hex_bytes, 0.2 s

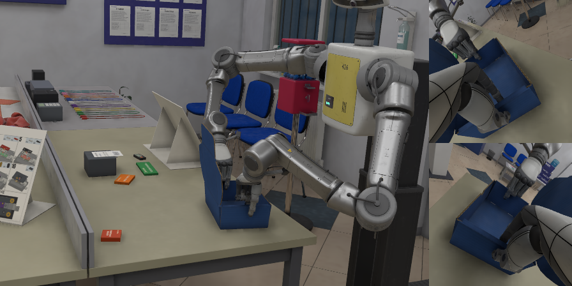R 69 605 1771, 5 100 -7, 17 -8 -98, 0, tips 17 42 132, 18 60 135, 7 49 67, -12 46 60. L 141 607 1550, 0 100 0, 21 0 -98, 6, tips 16 -35 133, 17 -67 134, 7 -48 72, -11 -45 64. Base. Camera 667, 1 25 97, 100 -5 0

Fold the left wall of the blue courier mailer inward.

800800800800800800FFF80080C8018008008008008008008008008008028057FE800800800FFF8017F07FF7FF80B7FD8008047E38007FD7F2800800800
